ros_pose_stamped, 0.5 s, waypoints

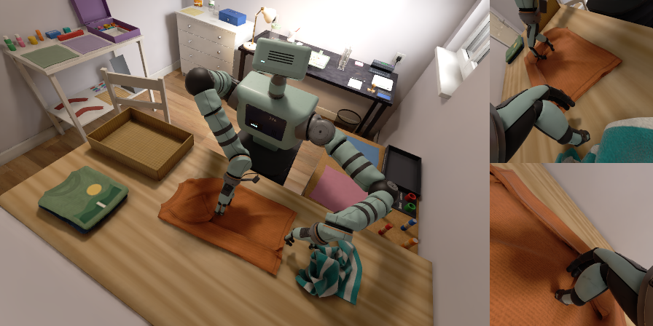R 474 42 14, 0 0 -100, 100 0 0, 36, tips 13 15 104, 18 63 105, 3 63 105. L 468 343 52, -4 27 -96, -14 95 27, 50, tips 13 -9 104, 18 -69 105, 3 -74 105. Base. Camera 873 245 794, -62 -24 -75, -49 86 12
right_pose: {position: {x: 0.4737, y: 0.0425, z: 0.0135}, orientation: {x: 0.707, y: 0.707, z: 0.000, w: 0.000}}
right_gripper: {position: 0.0356}
right_thumb: {thumb_x: 0.0130, thumb_y: 0.0151, thumb_z: 0.1042}
right_index: {index_x: 0.0178, index_y: 0.0632, index_z: 0.1047}
right_middle: {middle_x: 0.0033, middle_y: 0.0634, middle_z: 0.1052}
left_pose: {position: {x: 0.4683, y: 0.3427, z: 0.0525}, orientation: {x: 0.072, y: -0.988, z: -0.138, w: 0.010}}
left_gripper: {position: 0.0505}
left_thumb: {thumb_x: 0.0128, thumb_y: -0.0087, thumb_z: 0.1044}
left_index: {index_x: 0.0180, index_y: -0.0695, index_z: 0.1048}
left_middle: {middle_x: 0.0031, middle_y: -0.0740, middle_z: 0.1049}
base: {forward: 0.0000, left: 0.0000, turn_left: 0.000}

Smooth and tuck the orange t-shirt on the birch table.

right_pose: {position: {x: 0.4736, y: 0.0418, z: 0.0132}, orientation: {x: 0.707, y: 0.707, z: -0.001, w: 0.000}}
right_gripper: {position: 0.0354}
right_thumb: {thumb_x: 0.0132, thumb_y: 0.0160, thumb_z: 0.1042}
right_index: {index_x: 0.0177, index_y: 0.0633, index_z: 0.1047}
right_middle: {middle_x: 0.0031, middle_y: 0.0642, middle_z: 0.1052}
left_pose: {position: {x: 0.4665, y: 0.3418, z: 0.0631}, orientation: {x: 0.072, y: -0.988, z: -0.138, w: 0.011}}
left_gripper: {position: 0.0518}
left_thumb: {thumb_x: 0.0125, thumb_y: -0.0080, thumb_z: 0.1043}
left_index: {index_x: 0.0180, index_y: -0.0711, index_z: 0.1048}
left_middle: {middle_x: 0.0031, middle_y: -0.0717, middle_z: 0.1049}
base: {forward: -0.0001, left: 0.0000, turn_left: 0.000}
